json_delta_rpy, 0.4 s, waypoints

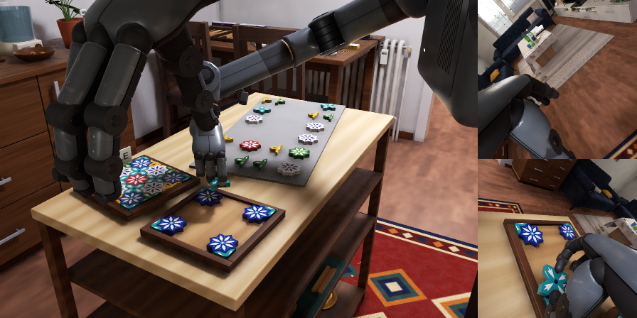R 507 -86 832, -1 0 -100, -24 97 1, 15, tips 17 24 108, 26 66 109, 6 45 64, -14 43 56. L 429 443 1162, 0 1 -100, -49 -87 0, 96, tips 17 13 122, 29 -106 123, 6 -107 125, -18 -107 121. Base. Camera 315 716 1285, 16 -89 -44, -99 -17 -1

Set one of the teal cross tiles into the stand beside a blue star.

{"right": {"position": {"x": 2.2, "y": 53.3, "z": -12.4}, "rotation": {"roll": -0.2, "pitch": -0.7, "yaw": -4.2}, "grip": 0.01, "thumb": {"thumb_x": 0.6, "thumb_y": 4.1, "thumb_z": -2.0}, "index": {"index_x": -1.1, "index_y": -6.3, "index_z": -2.8}, "middle": {"middle_x": 0.0, "middle_y": 0.1, "middle_z": 0.0}, "ring": {"ring_x": 0.2, "ring_y": 0.1, "ring_z": 0.0}}, "left": {"position": {"x": -0.2, "y": -0.3, "z": 0.1}}}
